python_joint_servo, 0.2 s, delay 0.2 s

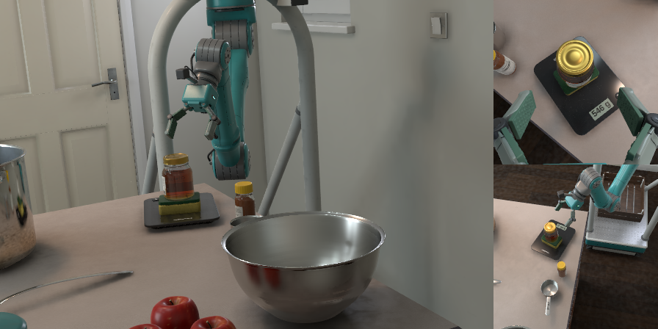R joints 29 39 113 -15 -113 -169, 860 -380 1087, 40 -51 -76, -78 -62 0, 96. Camera 2477 -962 1436, -89 40 -24, 42 90 -7
arm.servo_j([0.514, 0.674, 1.975, -0.267, -1.968, -2.944])
arm.gripper.move(0.096)

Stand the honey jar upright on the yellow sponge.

finish()
